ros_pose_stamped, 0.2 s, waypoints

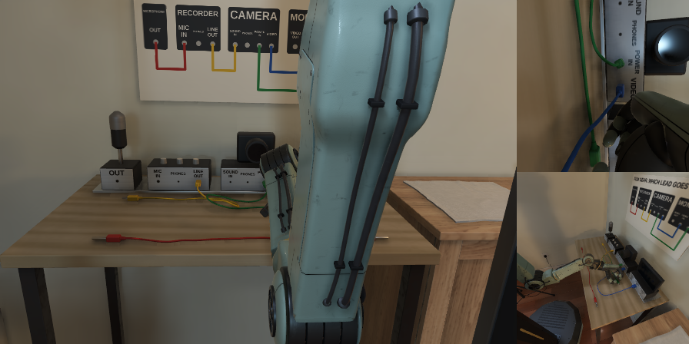R 209 -592 816, -55 -54 -64, 63 -77 11, 13, tips 22 34 128, 23 79 130, 8 53 89, -13 48 79. Base. Camera 60 289 1163, 32 -90 -30, -94 -34 3
pose: {position: {x: 0.2094, y: -0.5918, z: 0.8157}, orientation: {x: 0.860, y: 0.282, z: -0.382, w: 0.188}}
gripper: {position: 0.0128}
thumb: {thumb_x: 0.0221, thumb_y: 0.0339, thumb_z: 0.1283}
index: {index_x: 0.0232, index_y: 0.0788, index_z: 0.1305}
middle: {middle_x: 0.0081, middle_y: 0.0528, middle_z: 0.0894}
ring: {ring_x: -0.0134, ring_y: 0.0481, ring_z: 0.0793}
base: {forward: 0.0000, left: 0.0000, turn_left: 0.000}

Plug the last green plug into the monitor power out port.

pose: {position: {x: 0.2097, y: -0.5920, z: 0.8066}, orientation: {x: 0.858, y: 0.286, z: -0.381, w: 0.191}}
gripper: {position: 0.0134}
thumb: {thumb_x: 0.0223, thumb_y: 0.0332, thumb_z: 0.1284}
index: {index_x: 0.0237, index_y: 0.0786, index_z: 0.1298}
middle: {middle_x: 0.0081, middle_y: 0.0528, middle_z: 0.0896}
ring: {ring_x: -0.0133, ring_y: 0.0482, ring_z: 0.0792}
